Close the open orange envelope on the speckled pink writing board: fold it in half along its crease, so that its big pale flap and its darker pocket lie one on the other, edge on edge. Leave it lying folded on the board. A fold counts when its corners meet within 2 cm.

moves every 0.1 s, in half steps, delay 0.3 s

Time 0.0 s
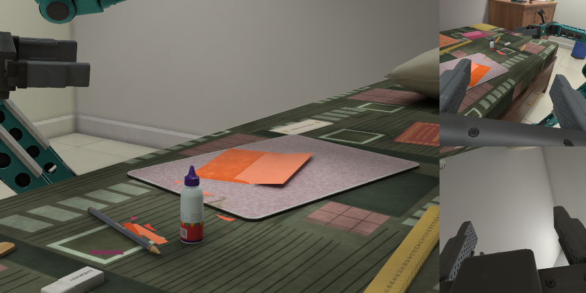C514 R457530473594507534468484593094e350524503 L475505614493507400401509508094e407520669

hold
R507502503496496498500
R517502511489492498500
R528504518482486495500
R536506522477482491500
R539508523474478489500
R539508523472478490500
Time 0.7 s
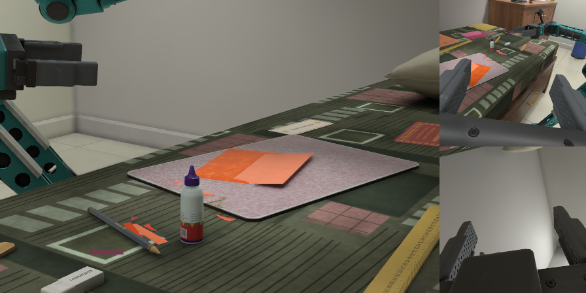C514 R460530476592507539462493592094e353525501 L475505614493507400401509507094e407520669

R537508524474478489500
R535508520472478487500
R534508519472480487500
R532508520475480487500
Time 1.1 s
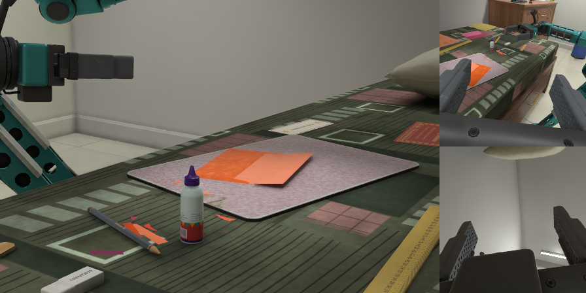C514 R469532481585509552447515584094e361528494 L475505614493507400401509507094e407520669

R530508521474478486500
R529508519474478486500
R528508518474480486500
R527508516474480486500
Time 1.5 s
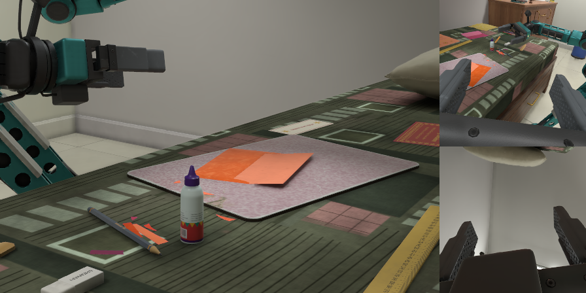C514 R476534485576512563437537569094e371529488 L475505614493507400401509507094e407520669

R525508517476480485500
R525508517475480483500
R524508515475478483500
R523508514476478485500
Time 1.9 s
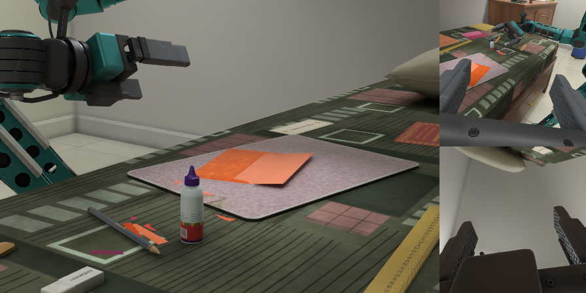C514 R482536489567517572433556549094e380529483 L475505614493507400401509507094e407520669

R523508514476480485500
R523508514475480483500
R523508514476480482500
R522508512476478482500
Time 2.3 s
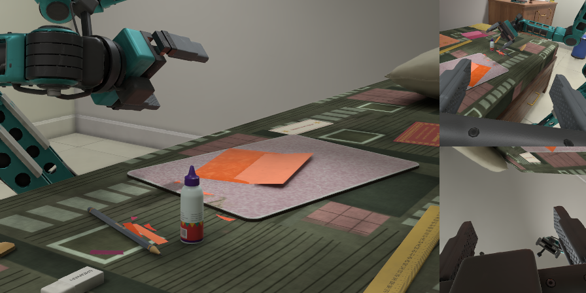C514 R487537493557523579435572526094e389528479 L475505614493507400401509507094e407520669

R522510512475478483500
R519510511476480482500
R519510511476480482500
R519508511476478482500
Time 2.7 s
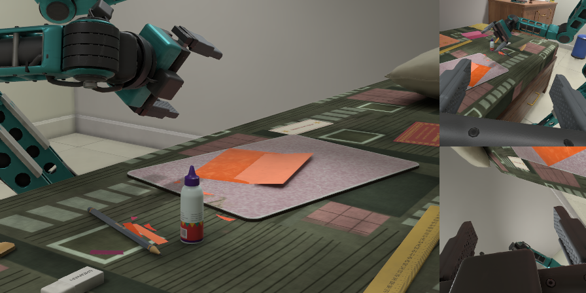C514 R492539495548531582444583501094e398526476 L475505614493507400401509507094e407520669

R518508510477478484500
R517510508477480484500
R518510510476478482500
R518510510476478482500
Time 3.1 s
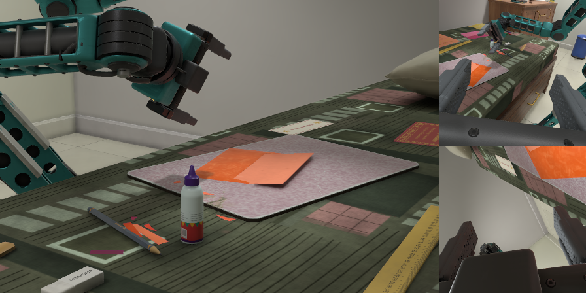C514 R497542498539540583458588477094e405523474 L475505614493507400401509507094e407520669

R519508507476478482500
R516510506477478484500
R516510506477478484500
R516510506477478484500
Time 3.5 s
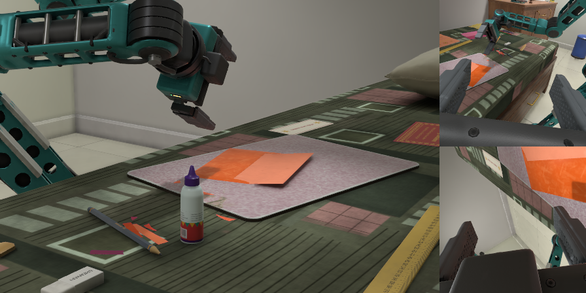C514 R501544500531550581476586456094e412521473 L475505614493507400401509507094e407520669

R517510508477478484500
R516510506477478484500
R515508505477476484500
R515510505477476484500
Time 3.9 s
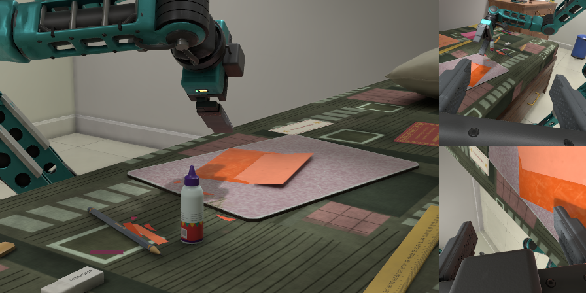C514 R504546501524560576496579439094e419518473 L475505614493507400401509507094e407520669

R515510505476478485500
R515510505476478485500
R515508505476476485500
R515510505477476486500
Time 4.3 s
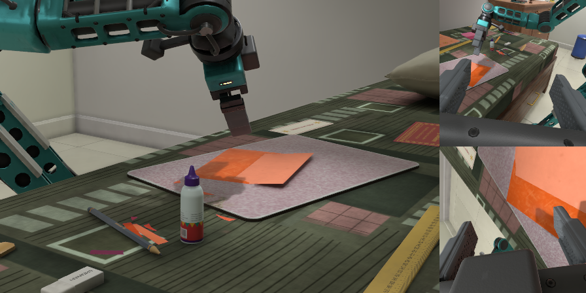C514 R508548502519571568517566427094e424515473 L475505614493507400401509507094e407520669

R514510503477476486500
R514510503477476486500
R514510503477476486500
R514510503475476487500
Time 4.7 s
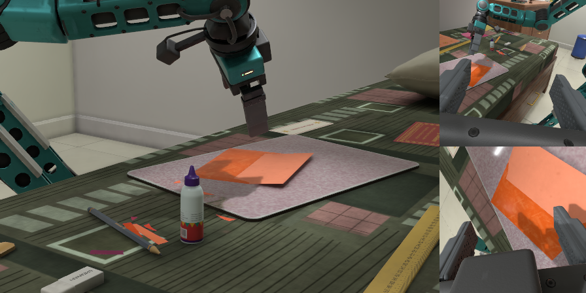C514 R511551503516580558538549422094e429513474 L475505614493507400401509507094e407520669

R513510501475476487500
R513508501476476489500
R513508501475476490500
R513508501475476490500
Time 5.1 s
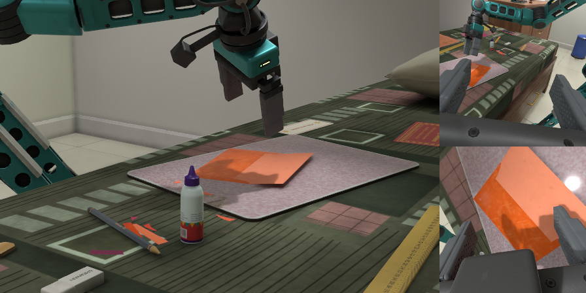C514 R514553504514588544557529423094e433511475 L475505614493507400401509507094e407520669

R513510501476476492500
R513510501474476493500
R512508500472476494500
R511508498472476494500
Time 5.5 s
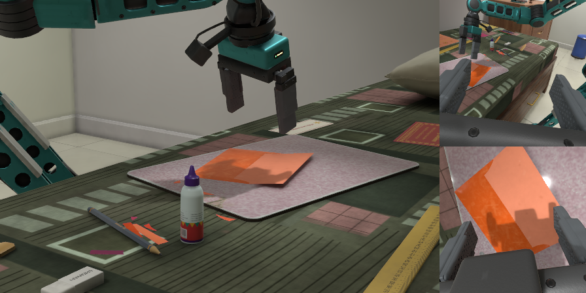C514 R517555504514595529572511432094e437509477 L475505614493507400401509507094e407520669

R511510498472478494500
R512508500473478496500
R509506499475478497500
R509506499477482498500
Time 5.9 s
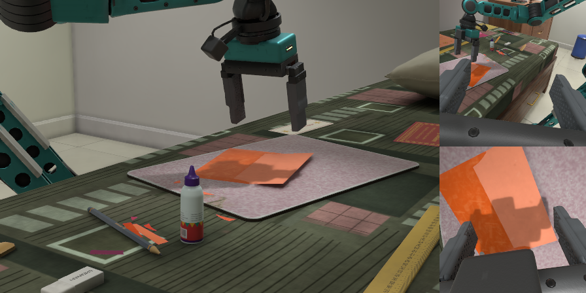C514 R519557504515598511584494446094e440507479 L475505614493507400401509507094e407520669

R506506498482486498500
R504504499487490499500
R502502499493494500500
hold
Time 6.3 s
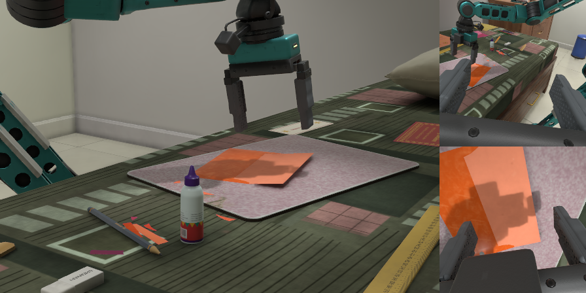C514 R521558504516599496590484460094e443506481 L475505614493507400401509507094e407520669

R500500500
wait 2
R501512502501500502500
R502530503503500508500
R503546505506500513500
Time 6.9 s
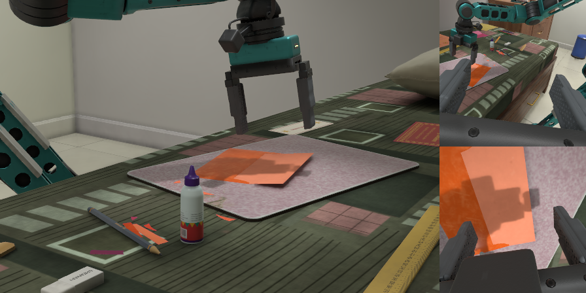C514 R522558503516598494591483463094e444506482 L475505614493507400401509507094e407520669

R501554504506500517500
R499550503506500517500
R499536503506500513500
R498522501503500508500
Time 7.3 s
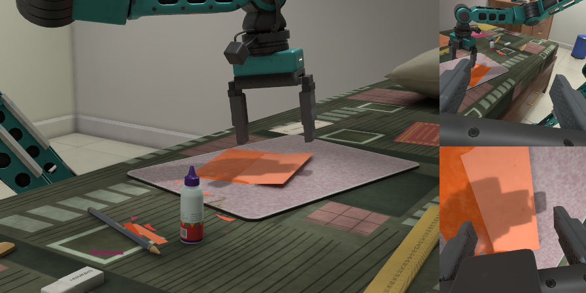C514 R522566504509600497592491463094e447507488 L475505614493507400401509507094e407520669

R500514500
R500510500500500500500
hold
hold
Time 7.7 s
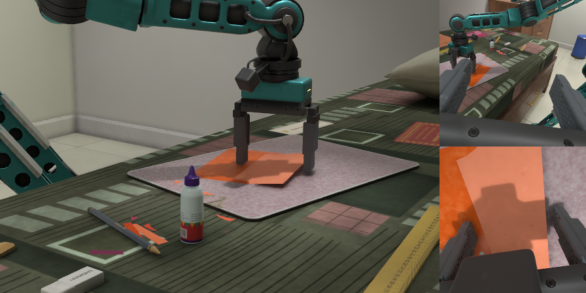C514 R522573505500600500593500463094e450506493 L475505614493507400401509507094e407520669

R496506501499500498493
R491504504499500498489
hold
hold
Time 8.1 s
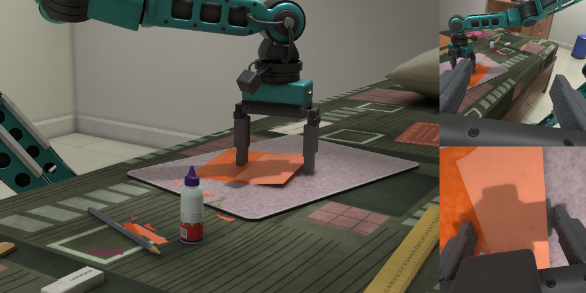C514 R522573505499600500593501463094e450506493 L475505614493507400401509507094e407520669

hold
R499504498498500497500
R499502498495500489500
R498500497491500479496
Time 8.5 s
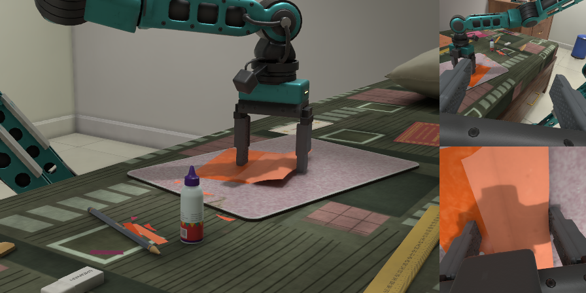C514 R521573505499600500593501463083e449506492 L475505614493507400401509507094e407520669

R496498498490500473500
R494498499488500470493
R494498499488500470500
R493500500488500470495
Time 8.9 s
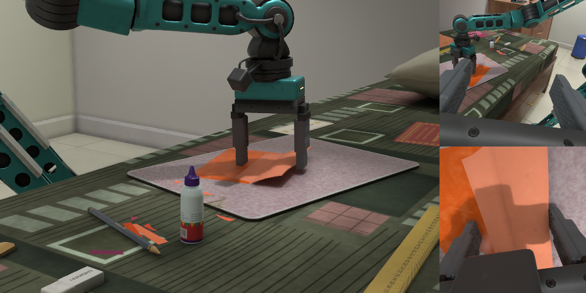C514 R520572505510599496592490463082e444509487 L475505614493507400401509508094e407520669

R491500501487500468500
R489500502487500468494
R488502503487500468500
R488502503487500468493
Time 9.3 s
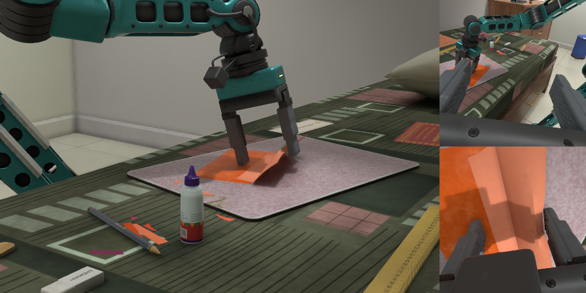C514 R519570506531594488588467465071e435512480 L475505614493507400401509508094e407520669

R484504505488500470500
R486504504488500470491
R484506505488500470500
R486504504488500470492
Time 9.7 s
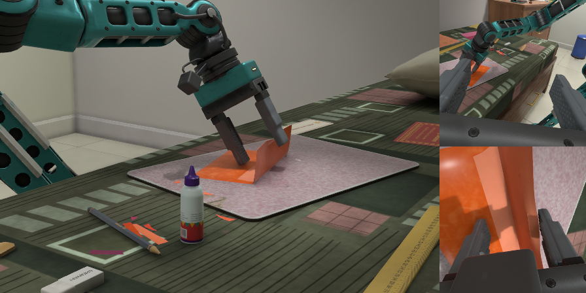C514 R517568507552583479577444469057e428515476 L475505614493507400401509508094e407520669

R484508505488500470500
R486504504489500472516
R492500503494500483500
R500494500499500496531
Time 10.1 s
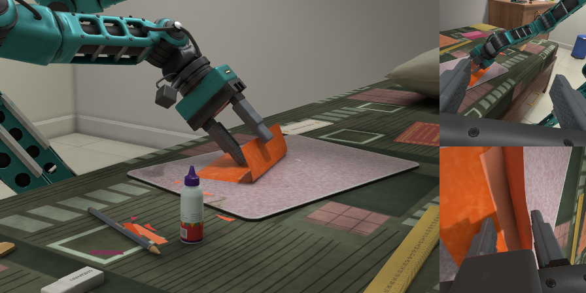C514 R515568508569567472562426475040e421519475 L475505614493507400401509508094e407520669

R505492497502500506500
R508494495504500514540
R513496494508502519533
R512498497510506522500
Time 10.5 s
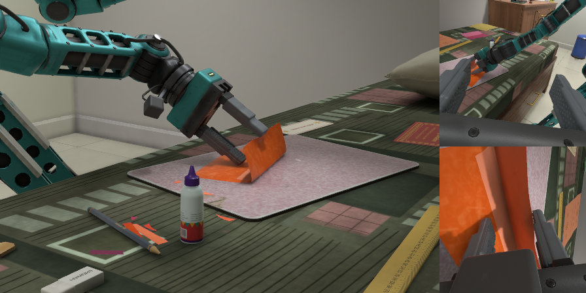C514 R514565508576558470554418479056e420519475 L475505614493507400401509507094e407520669

R504506502513512527500
R493514512514516529500
R485518514514520529500
R482518516515524526500
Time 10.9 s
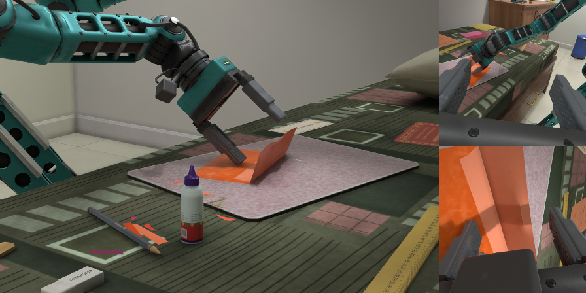C514 R517563507566569471563428472092e425517476 L475505614493507400401509507094e407520669

R479518516516524525500
R478518517518524524500
R478518517517524522500
R478518517517524522500
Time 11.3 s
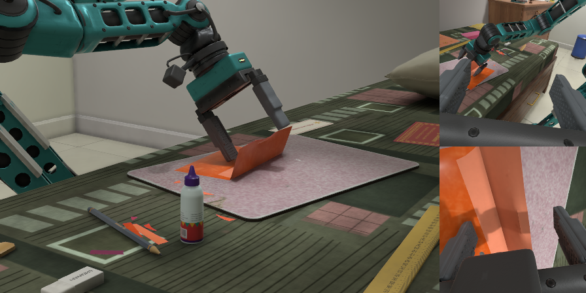C514 R515566510546584471571446455093e431518483 L475505614493507400401509507094e407520669

R478520514520522523500
R482520512521518522500
R488518508519512519500
R493516504515508516500
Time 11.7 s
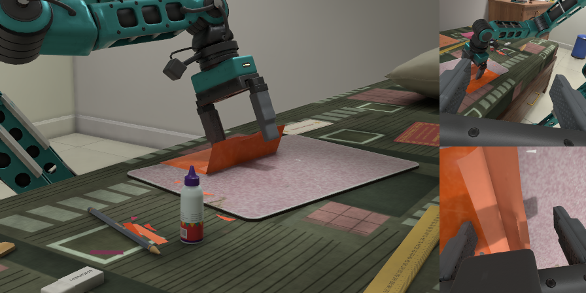C514 R510568513526594477569466436094e434519488 L475505614493507400401509507094e407520669

R497512502508504509500
hold
hold
hold
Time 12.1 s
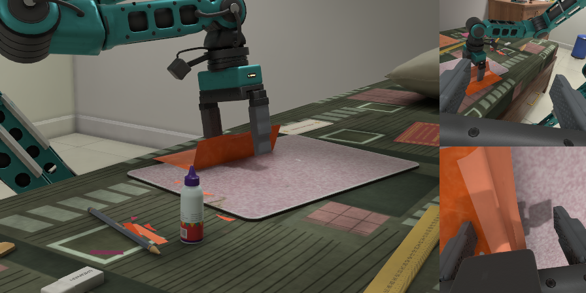C514 R508571514511599488567484427094e436519490 L475505614493507400401509507094e407520669

R497498499
R496492501501500502500
R487494513511500510500
R477500527520500516500
R471508533516500514500
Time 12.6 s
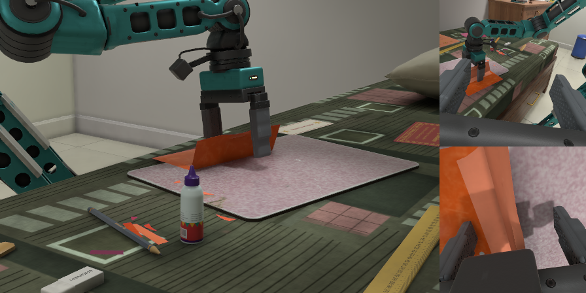C514 R508571514510599489567485427094e436519490 L475505614493507400401509507094e407520669

R470512531507500507500
R481514519499500498500
R493514507493500493500
R500512500491500494500
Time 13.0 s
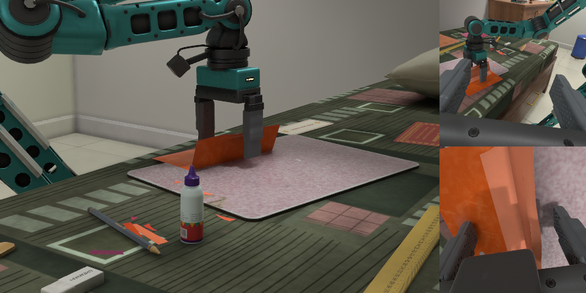C514 R503571520501600499568499426094e435520491 L475505614493507400401509507094e407520669

R500512500492500495500
R500510500495500496500
hold
hold
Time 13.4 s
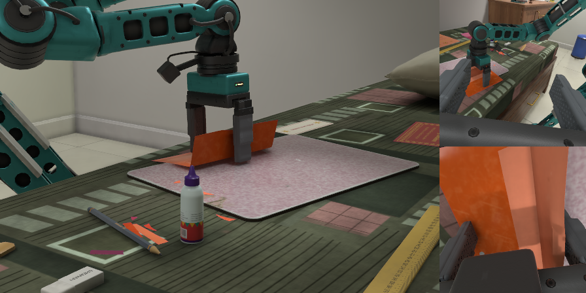C514 R501574522505600495567493426094e433522492 L475505614493507400401509507094e407520669

hold
hold
hold
hold
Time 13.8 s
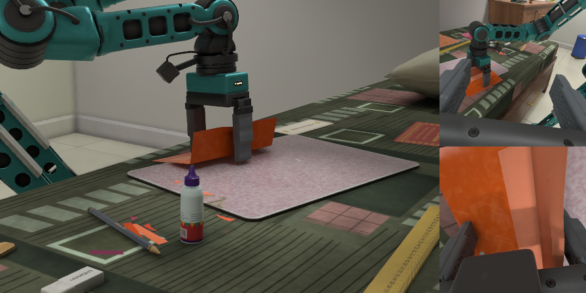C514 R501574522505600494568492427094e433522492 L475505614493507400401509507094e407520669

R495510503494502494487
R491508508492502491482
R490510511493500493500
R491512508495500496490
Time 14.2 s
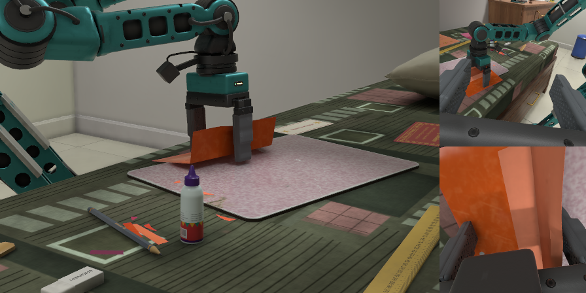C514 R501573522506600493567491427093e433522491 L475505614493507400401509507094e407520669

R497512502496502498490
R499512498
R498512501495500496500
R498510501491500494500
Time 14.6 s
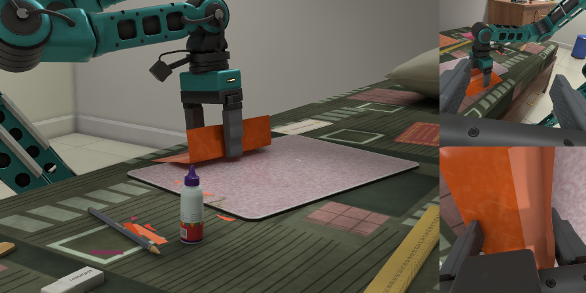C514 R500573524509599491567488427077e431523492 L475505614493507400401509507094e407520669

R501506497488500489500
R501504497483502485500
R499502498477502479500
R497500499472500475500
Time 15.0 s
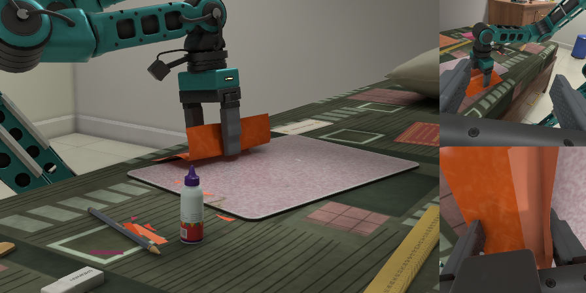C514 R499573524512598487567483428072e431523492 L475505614493507400401509507094e407520669

R497498499470500472500
R496500501470502472500
R497500502471502474500
R497502502472500475492
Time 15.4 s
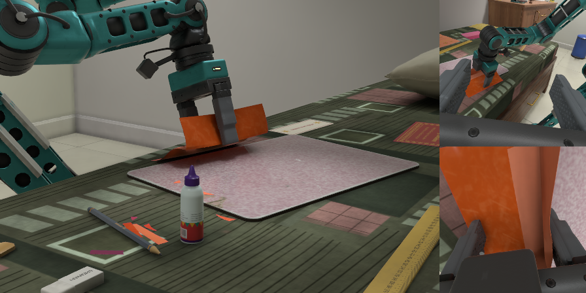C514 R499570525528591471562460433072e429524492 L475505614493507400401509507094e407520669

R495506503478500481500
R495512503488500489490
R498514501495500496490
R499516498501500502490
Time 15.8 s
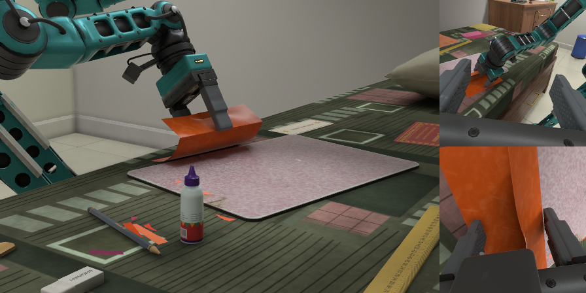C514 R497568526542579455553439442066e428526494 L475505614493507400401509507094e407520669

R501516497507500507500
R501518497512500511495
R499520498514500515500
R502518496514502515510
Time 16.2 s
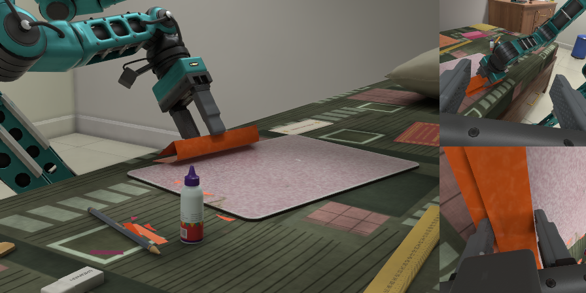C514 R497569527541580456554440441051e427526494 L475505614493507400401509507094e407520669

R503516493513500513500e505492490
R505512492511500510520
R505514492513500513500
R503514493518500517512
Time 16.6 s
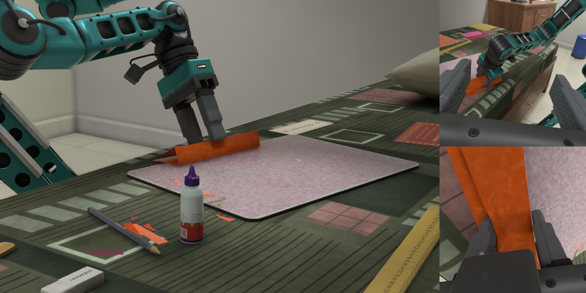C514 R497570526532588465559452435053e428525493 L475505614493507400401509507094e407520669

R505508492520500520500
R503502493521500522508
R501494497515500512500
R496496505
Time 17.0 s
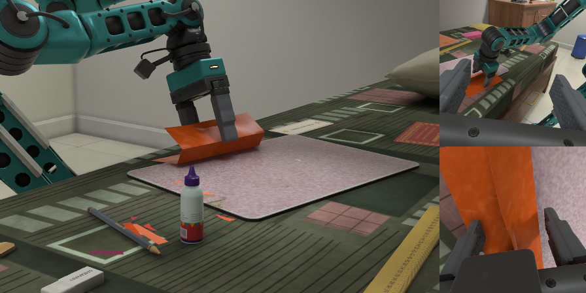C514 R499571525522595476564468430074e430523491 L475505614493507400401509507094e407520669

R494504506499500498500
R499510503496500498500
R500512500496500498500
R500512500496500498500
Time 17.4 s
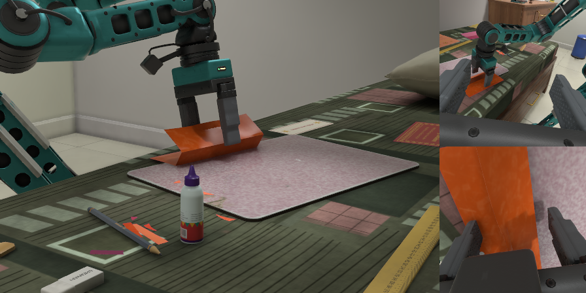C514 R498570525517597482565475428081e430523491 L475505614493507400401509507094e407520669

hold
R500512500499500498500
hold
hold
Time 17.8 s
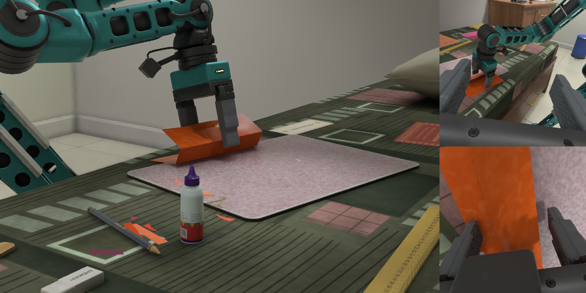C514 R498571525518596480565473429081e430523491 L475505614493507400401509507094e407520669

hold
R502508496
R504506495
R507504493
R508502490
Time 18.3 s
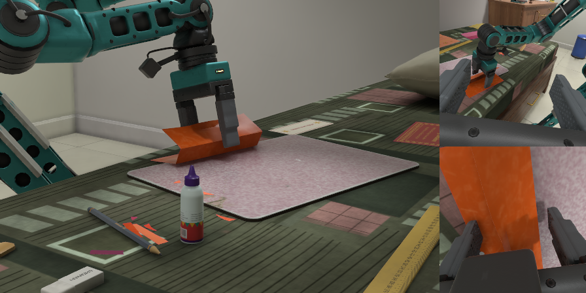C514 R498571525518596481565474429081e430523491 L475505614493507400401509507094e407520669

R505492492
R502484496
R500484500500500500500
R497490502501500502500
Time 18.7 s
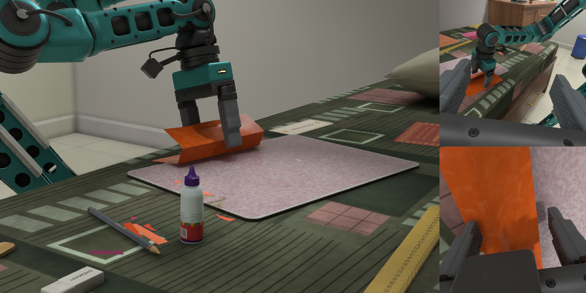C514 R499571524518596480565473429081e430523491 L475505614493507400401509507094e407520669

R496498505
R498508504
R498516504
R498518501
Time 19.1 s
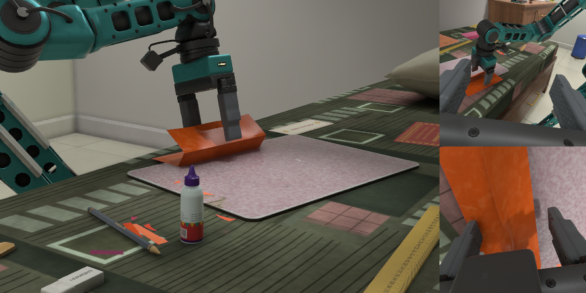C514 R499568524518596480565474429081e431522490 L475505614493507400401509507094e407520669

R500516500
R500514500499500498500
hold
hold
